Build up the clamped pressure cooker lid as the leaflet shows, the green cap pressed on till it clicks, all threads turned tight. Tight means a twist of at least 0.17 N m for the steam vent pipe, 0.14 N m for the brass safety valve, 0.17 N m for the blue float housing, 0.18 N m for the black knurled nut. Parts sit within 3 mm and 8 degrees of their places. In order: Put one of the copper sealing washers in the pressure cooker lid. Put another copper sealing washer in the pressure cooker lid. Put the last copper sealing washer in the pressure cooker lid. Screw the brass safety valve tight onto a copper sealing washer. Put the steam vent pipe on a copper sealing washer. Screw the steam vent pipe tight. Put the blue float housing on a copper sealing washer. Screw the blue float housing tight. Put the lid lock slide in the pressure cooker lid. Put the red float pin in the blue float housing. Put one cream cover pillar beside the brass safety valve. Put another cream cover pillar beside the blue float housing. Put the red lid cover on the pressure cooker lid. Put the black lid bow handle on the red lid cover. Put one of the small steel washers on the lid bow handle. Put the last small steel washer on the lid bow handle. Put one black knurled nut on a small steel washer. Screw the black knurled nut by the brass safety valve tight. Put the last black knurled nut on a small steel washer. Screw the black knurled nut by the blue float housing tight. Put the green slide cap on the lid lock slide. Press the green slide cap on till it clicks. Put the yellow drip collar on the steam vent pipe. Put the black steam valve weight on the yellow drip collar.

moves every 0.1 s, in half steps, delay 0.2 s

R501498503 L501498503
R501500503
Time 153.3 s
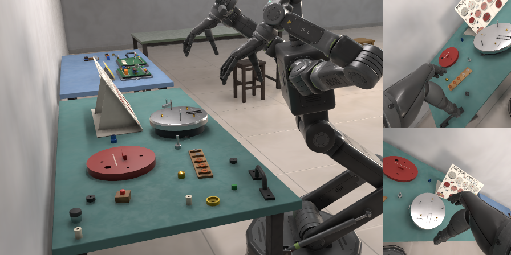C520 R506573662500600500400500505096t515488623i521606624m504606625r487607622l472604602e538544738 L538582582500600500600500495096t515512623i521394624m504394625r487393622l472396602e619566537

L499500502
R499500502e500494500 Le501494496
Re502488501 Le504488495
Re503484503 L501498503e508484496
Re501486503 Le508484496
Re503482503 Le508480494
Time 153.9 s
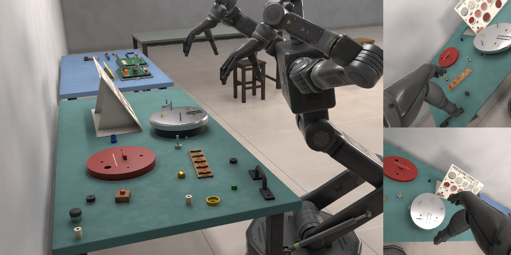C520 R506573662500600500400500505096t515488623i521606624m504606625r487607622l472604602e538543739 L538582581500600500600500495096t515512623i521394624m504394625r487393622l472396602e619565536

R499502502e503478503 Le510474495
Re503476503 Le512468496
Re503476503 Le513466498
Re503474503 Le513464498
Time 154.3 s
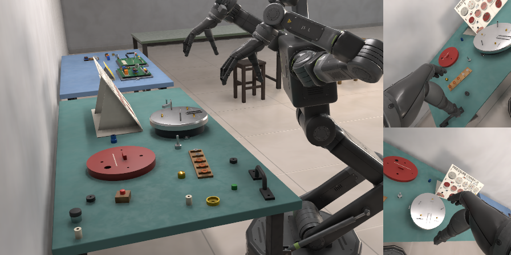C520 R506573662500600500400500505096t515488623i521606624m504606625r487607622l472604602e539539739 L538582581500600500600500495096t515512623i521394624m504394625r487393622l472396602e621561535

Re504474501 Le515460499
Re504472501 Le513458498
R501500503e502474501 Le513456498
Re502472501 Le511454497
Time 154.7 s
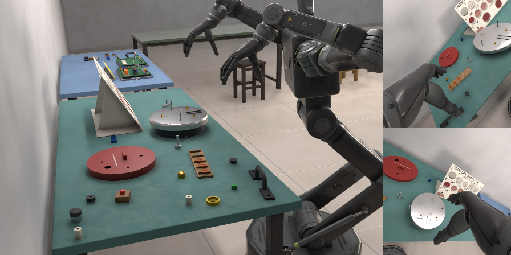C520 R506573662500600500400500505096t515488623i521606624m504606625r487607622l472604602e540534740 L538582582500600500600500495096t515512623i521394624m504394625r487393622l472396602e623554535

Re502472501 Le511452499
Re502472501 Le509454499
Re500474500 Le507454498
Re501472498 Le505452497
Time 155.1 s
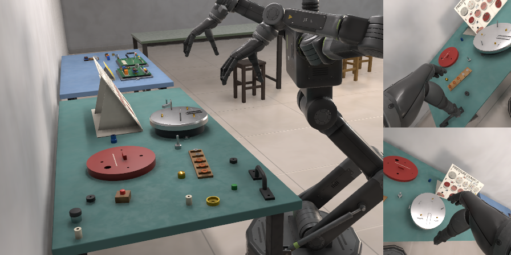C520 R507573662500600500400500505096t515488623i521606624m504606625r487607622l472604602e540528741 L538582582500600500600500495096t515512623i521394624m504394625r487393622l472396602e625545534

R499498502e499474497 Le504454499
R499498502e499478497 L501498503e503460499
Re499482497 Le501468498
Re499484497 Le501472498
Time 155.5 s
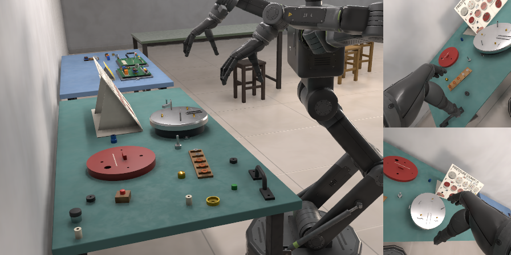C520 R507573662500600500400500505096t515488623i521606624m504606625r487607622l472604602e540522741 L538582581500600500600500495096t515512623i521394624m504394625r487393622l472396602e626535534

R501498503e499486497 L499496502e498476499
Re499490497 Le500482500
R499496502
Re499496497 Le500492500
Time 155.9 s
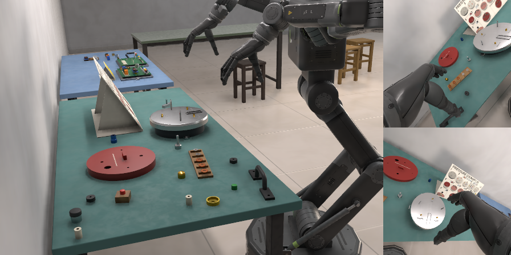C520 R507573662500600500400500505096t515488623i521606624m504606625r487607622l472604602e540519741 L538582581500600500600500495096t515512623i521394624m504394625r487393622l472396602e626530534

hold
hold
hold
hold
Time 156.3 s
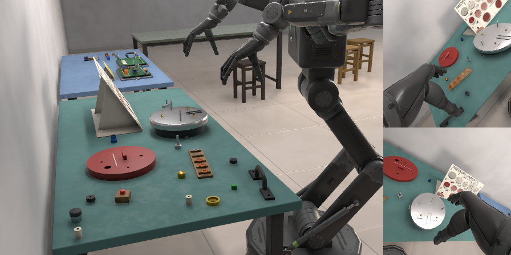C520 R506573662500600500400500505096t515488623i521606624m504606625r487607622l472604602e540518740 L538582581500600500600500495096t515512623i521394624m504394625r487393622l472396602e626528533

hold
R501498503498500499500
R506500500495502496500
R511506497490502491500
R517510493486504485500e500506506
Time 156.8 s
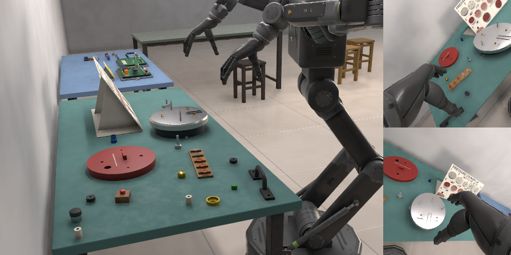C520 R507573662500600499400500505096t515488623i521606624m504606625r487607622l472604602e540518741 L538582581500600500600500495096t515512623i521394624m504394625r487393622l472396602e626528533

R523514489479506480500e501506511
R530514485475510475500e501508515
R538512481468512469500e500516519
R544510476464516463500e501518523
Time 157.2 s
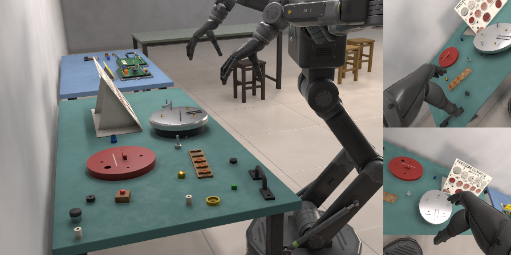C520 R511576660511599488401512508096t515488623i521606624m504606625r487607622l472604602e540520742 L538582581500600500600500495096t515512623i521394624m504394625r487393622l472396602e626528533

R549502472459520457500e500522525
R552496469455524451500e501526528
R553484467451528444500e503530530
R553472467449532439500e505532535
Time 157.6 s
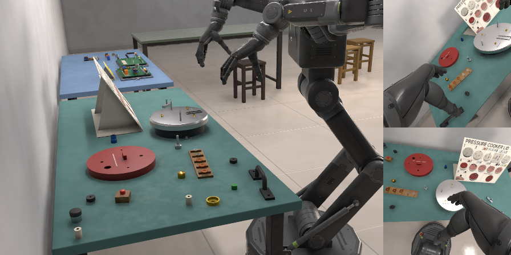C520 R521577653533586461410541513096t515488623i521606624m504606625r487607622l472604602e540523747 L538582581500600500600500495096t515512623i521394624m504394625r487393622l472396602e626528533

R547456467447538432500e508532540
R540444469444542427500e510536541
R525430475444546421500e512540542
R510418482444548414500e515542545
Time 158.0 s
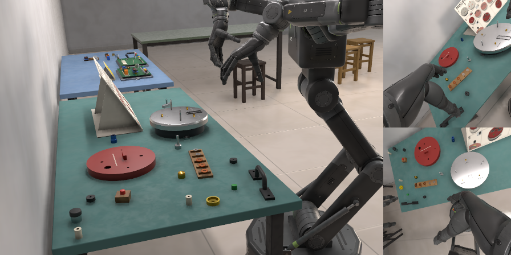C520 R532569644549546426440579509096t515488623i521606624m504606625r487607622l472604602e541529754 L538582581500600500600500495096t515512623i521394624m504394625r487393622l472396602e626528533

R489408494445552406500e517540544 Le499496502
R470404507446554400500e520540542
R448408523446556394500e524544548
R430414540447556392500e529540547
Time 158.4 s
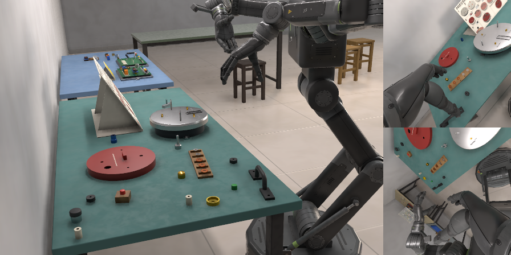C520 R532550640528487405496599486096t515488623i521606624m504606625r487607622l472604602e544537763 L538582581500600500600500495096t515512623i521394624m504394625r487393622l472396602e626527533

R411428559446556388500e531544546
R397440578446554388500e535540547
R387464595445554385500e537538546
R383480613445556387500
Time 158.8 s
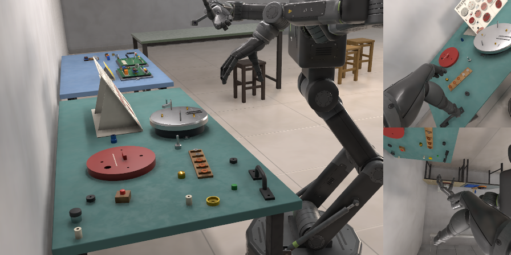C520 R515533649467455417549567444096t515488623i521606624m504606625r487607622l472604602e549544772 L538582581500600500600500495096t515512623i521394624m504394625r487393622l472396602e626527534

R385496631445558391500
R396514645447558398500
R408526659448560403500e558522548
R429536666450560410500
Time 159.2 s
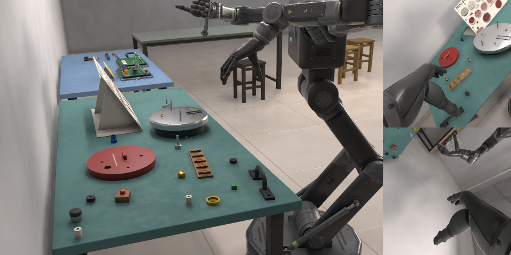C520 R490531673413479455546498411096t515488623i521606624m504606625r487607622l472604602e557550782 L538582581500600500600500495096t515512623i521394624m504394625r487393622l472396602e626528534

R451546667454558415500
R475552666457558419500e564506542
R501552658460556422500e563504538
R524554645465552427500e563500533
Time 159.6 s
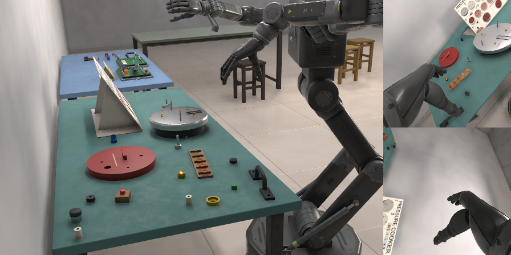C520 R476541707405530492492454412096t515488623i521606624m504606625r487607622l472604602e569553791 L538582582500600500600500495096t515512623i521394624m504394625r487393622l472396602e626527534

R544552630470548431500e563492531
R558546612474540437500e559490526
R570542595478536440500e558488523
R577536578478532444500e556490521
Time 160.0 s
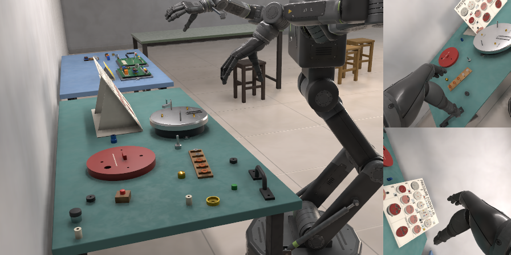C520 R483553736432573509440452436096t515488623i521606624m504606625r487607622l472604602e582552798 L538582582500600500600500495096t515512623i521394624m504394625r487393622l472396602e626527534

R580528564481526449500e548488514
R580522552484522453500e544490512
R575514541488518458500
R570512531489516463500
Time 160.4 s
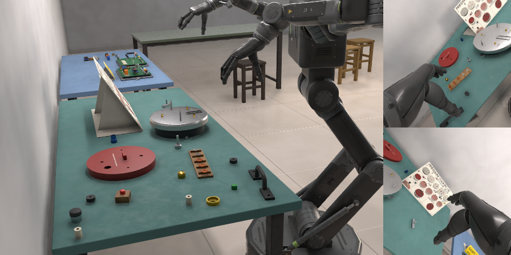C520 R500561751465594507414472457096t515488623i521606624m504606625r487607622l472604602e594550802 L538582582500600500600500495096t515512623i521394624m504394625r487393622l472396602e626527534

R563506525492512468500
R553504517494508473500
R542502514494506479500
R531500508495506484500
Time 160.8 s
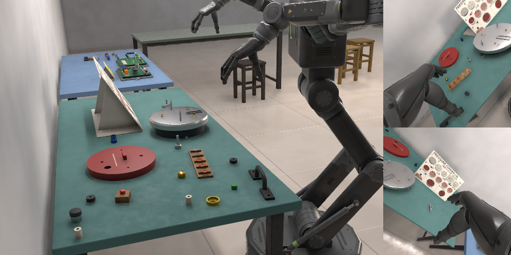C520 R515564757490599502406491467096t515488623i521606624m504606625r487607622l472604602e602548804 L538582582500600500600500495096t515512623i521394624m504394625r487393622l472396602e626527534

R519500506497504489500
R508500502
hold
hold
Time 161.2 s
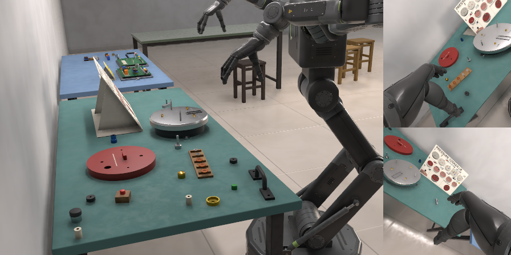C520 R522564758500600500404500471096t515488623i521606624m504606625r487607622l472604602e605546805 L538582582500600500600500495096t515512623i521394624m504394625r487393622l472396602e626527534

hold
hold
hold
R496498501
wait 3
B502498504
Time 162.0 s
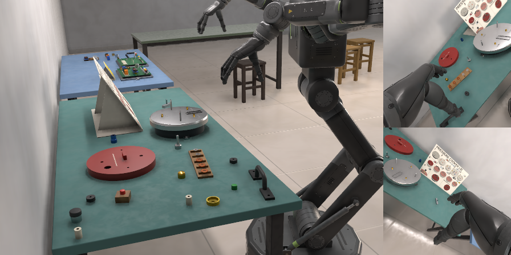C520 R522564758500600500404500471096t515488623i521606624m504606625r487607622l472604602e605546805 L538582582500600500600500495096t515512623i521394624m504394625r487393622l472396602e626527534

B506494517
B513487534
B519481550
B524477561
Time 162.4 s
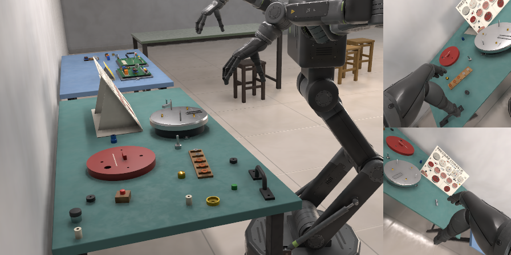C520 R518563756499600500405499467096t515488623i521606624m504606625r487607622l472604602e601546806 L540582580500600500600500498096t515512623i521394624m504394625r487393622l472396602e628527535

B526475565
B526475565
B522479557
B518484546
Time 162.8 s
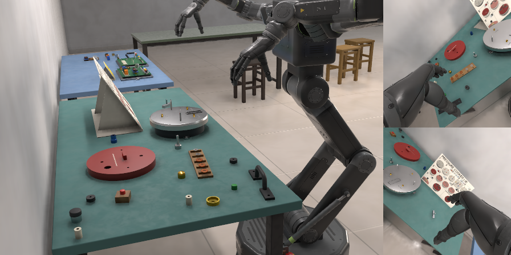C520 R492564749500600500413500451096t515488623i521606624m504606625r487607622l472604602e569547810 L546582579500600500599500516096t515512623i521394624m504394625r487393622l472396602e640528548

B511489530
hold
hold
hold
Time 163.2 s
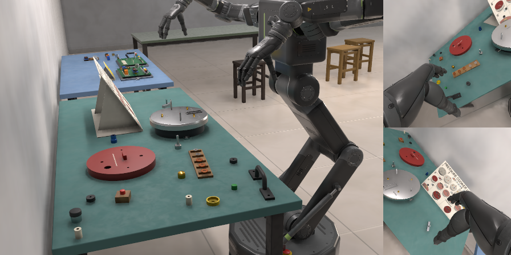C520 R477564740500600500419500441096t515488623i521606624m504606625r487607622l472604602e542546810 L550582578500600500596500528096t515512623i521394624m504394625r487393622l472396602e649527561

hold
hold
hold
hold
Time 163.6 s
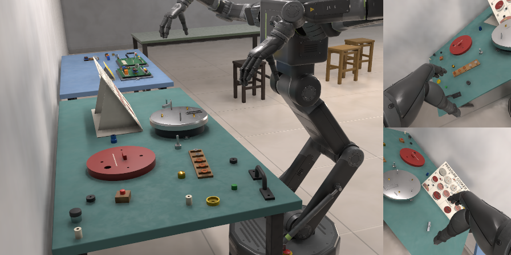C520 R479564740500600500419500441096t515488623i521606624m504606625r487607622l472604602e542546810 L551582578500600500596500528096t515512623i521394624m504394625r487393622l472396602e650527561

L494496495500502500500
L481490488499504502500e487518488
L464480481497508500500e468536473
L448472476497514500500e451546465
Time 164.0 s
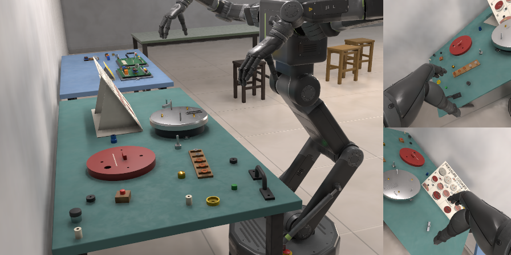C520 R478564740500600500419500441096t515488623i521606624m504606625r487607622l472604602e542546810 L550581577500600500596500527096t515512623i521394624m504394625r487393622l472396602e649527561

L436462475498520499500e435554461
L432456481500524500500e421556463
L432452491500526500500
L437452497501528498500
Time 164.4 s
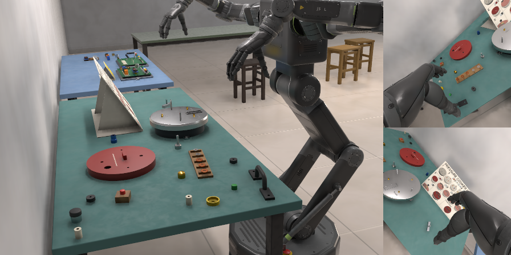C520 R478564740500600500419500441096t515488623i521606624m504606625r487607622l472604602e542546810 L540575573499600499599501516096t515512623i521394624m504394625r487393622l472396602e640536554

L446456505501526498500
L461464505501522498500
L475476506500514500500
L490488503500508500500
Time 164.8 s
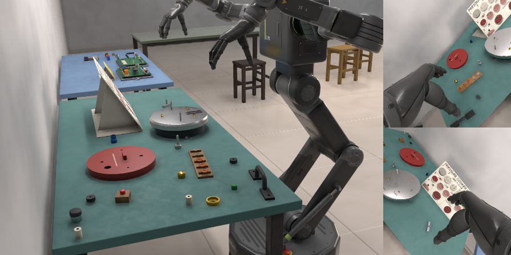C520 R478564740500600500419500441096t515488623i521606624m504606625r487607622l472604602e542546810 L528566573500600500600500498096t515512623i521394624m504394625r487393622l472396602e623545549

L499496502
hold
hold
hold
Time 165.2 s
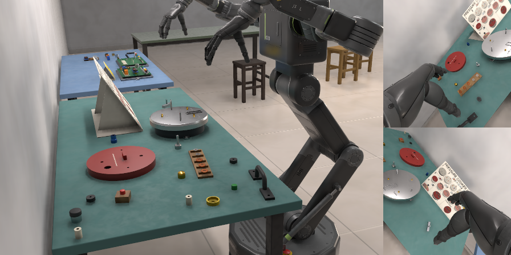C520 R478564740500600500419500441096t515488623i521606624m504606625r487607622l472604602e542546810 L526564573500600500600500492096t515512623i521394624m504394625r487393622l472396602e617547548

hold
Li499500500m500513500r500505501
Li496500500m500539491r500528499l501515506
Li495500500m501556468r501559478l505546502
Li496500500m502544454r502557452l507562477
Lm502520462r503531449l505544453
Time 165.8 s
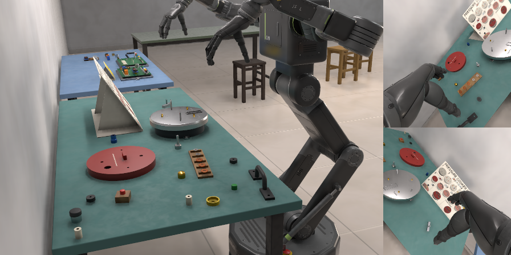C520 R478564740500600500419500441096t515488623i521606624m504606625r487607622l472604602e542546810 L526564573500600500600500493094t515512623i520394624m504413624r487404623l472400604e617547548

Ll502516461
Lm500501494l500500480
hold
L494500495500502500500t500496501i499509501m500500499r500500499l501500497
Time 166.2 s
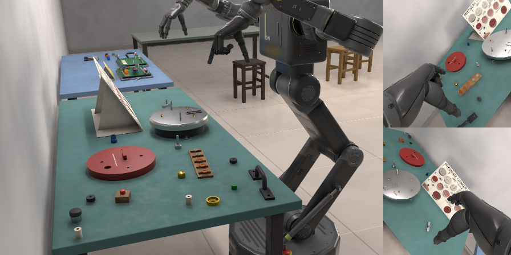C520 R478564740500600500419500441096t515488623i521606624m504606625r487607622l472604602e542546810 L526564573500600500600500493072t515512623i516395624m506456576r490460569l478462566e617547548

L480502483500510500500t500490501i499515501
L467516470502518501500t500488501i500515496
L456544462500526500500t500489500i500513489
L453570459500530500500t500490494i501512483
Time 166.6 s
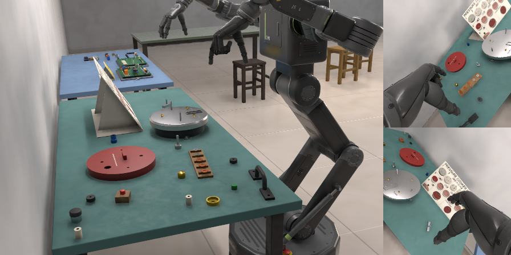C520 R478564740500600500419500441096t515488623i521606624m504606625r487607622l472604602e542546810 L525564572500600500600500490062t515507624i515405625m506456574r490460566l478461560e616547548

L455584461500530500500t500488487i501510488
L459590461500528500500t500489484i501510494
L464596468499528502500t501490488i501503499
L469598471499528502500t501489494i501505500e475528504
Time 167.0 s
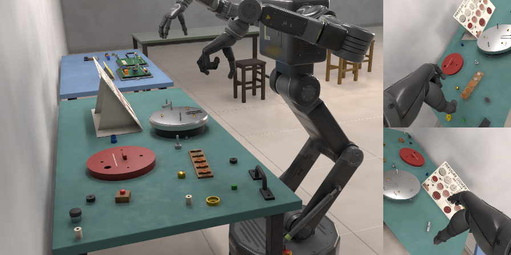C520 R478564740500600500419500441096t515488623i521606624m504606625r487607622l472604602e542546810 L515576564500600501596500471037t516491618i516423609m506456574r490460566l479461560e611552548

L472602477499528502500t500497500i501504499m500500499r500500499l500500499e471530506
L476602479499526502500t500501500i500501500m500501500r501500500l501500500e465532506
L482604484500526500500t501498499i499500500m500500501
L485606486500526500500m500500501
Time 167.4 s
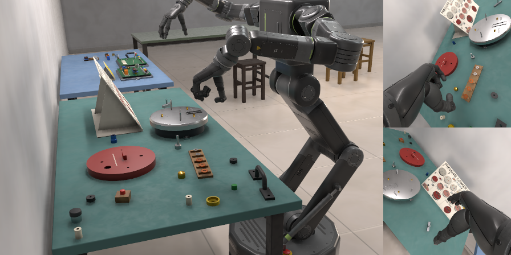C520 R478564740500600500419500441096t515488623i521606624m504606625r487607622l472604602e542546810 L509596558500600500588500453021t516479607i517430608m506456574r490460566l479461560e605558548

L488604489499526502500t500497499i500501500
L490604493499524502500t500494498i501508497m500500498r499500498l500499498
L494602495499524502500t499500500i500501500m500500499r499500500l499500500
L497592498500522500500t500500501i500498501
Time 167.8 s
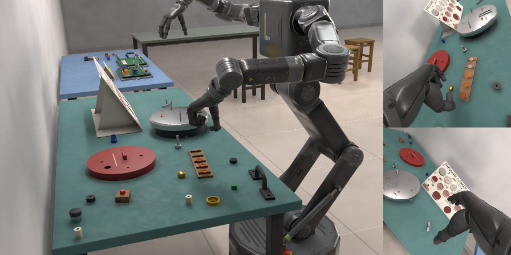C520 R478564740500600500419500441096t515488623i521606624m504606625r487607622l472604602e542546810 L505618555500600501578500437019t517477606i517430608m506456575r491460566l479461560e597567551

L498578499500518500500m500500501r500500501l500500501
L500560500500514500500
L500532500
hold
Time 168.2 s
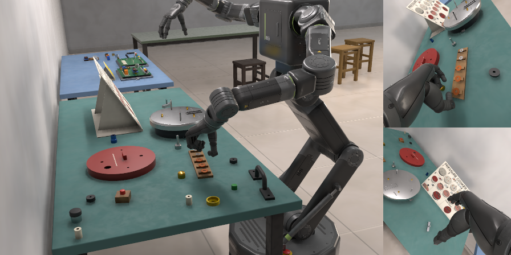C520 R478564740500600500419500441096t515488623i521606624m504606625r487607622l472604602e542546810 L504637554500600501568501426018t517476607i517431608m506457574r490460566l478461560e590576555

L501498498497500500500
hold
hold
hold
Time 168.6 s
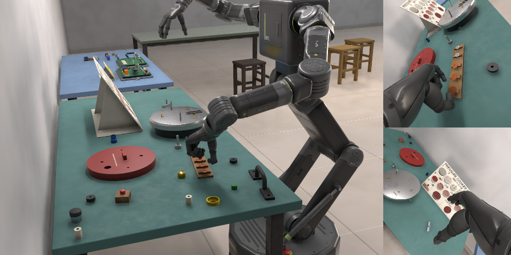C520 R478564740500600500419500441096t515488623i521606624m504606625r487607622l472604602e542546810 L504641554500600500565500424018t517476607i517430608m506457574r490460566l478461560e588578556

hold
L502496501
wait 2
L501498498
hold
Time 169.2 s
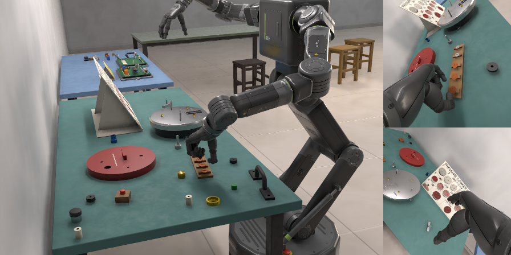C520 R478564740500600500419500441096t515488623i521606624m504606625r487607622l472604602e542546810 L504641554500600500565500424018t517476607i517430608m506457574r490460566l478461560e589577556

hold
L496512499
L492526497
L492536497
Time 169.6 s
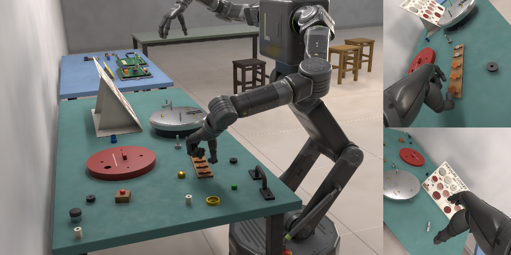C520 R478564740500600500419500441096t515488623i521606624m504606625r487607622l472604602e542546810 L504641554500600500565500424018t517476607i517430608m506457574r490460566l478461560e589577556

L497536498
L500532500
L502522501
L502510501
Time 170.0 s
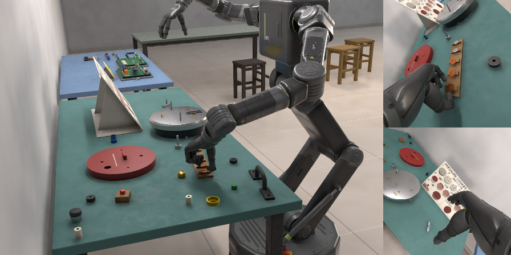C520 R478564740500600500419500441096t515488623i521606624m504606625r487607622l472604602e542546810 L503648553500600500565500424018t517476607i517430608m506457574r490460566l478461560e585580559

hold
hold
Lt500497500i500503500
Lt500495500i500505500
Li500505500
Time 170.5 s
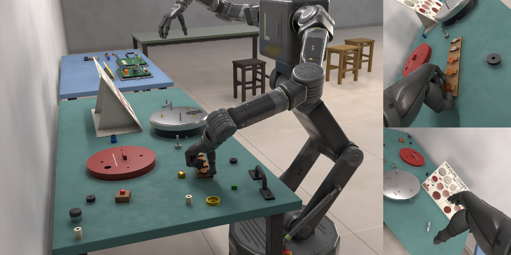C520 R478564740500600500419500441096t515488623i521606624m504606625r487607622l472604602e542546810 L503651553500600500565500424018t517476607i517430608m506457574r490460566l478461560e585582560

Li501505500
Lt501498500i501505500
Li501505500
Lt500501499i500501499
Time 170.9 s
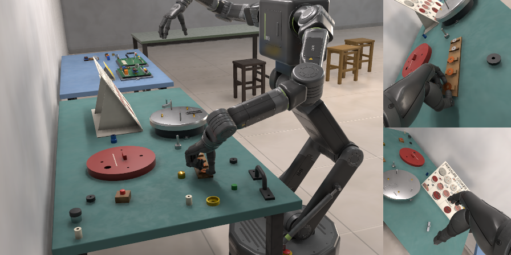C520 R478564740500600500419500441096t515488623i521606624m504606625r487607622l472604602e542546810 L503651553500600500565500424010t517471607i518436608m506457574r490460566l478461560e585582560

Lt500499498i500502498m500500498r500500498l501500498
Lt500497498i500502498m500500497r500500497
Lt500496499i500504499m500500497r500500497l501500497
Lm500500497r500500497
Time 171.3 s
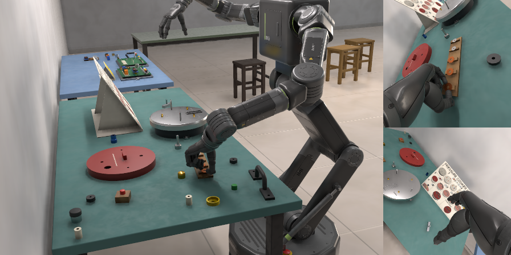C520 R478564740500600500419500441096t515488623i521606624m504606625r487607622l472604602e542546810 L503651553500600500565500424009t518471606i518438607m506456573r490460565l479461559e585582559

Lm500500497r500500497l500500498
Lm500500497r500500497l500500498
Lm500500497r500500497l500499498
L502490501
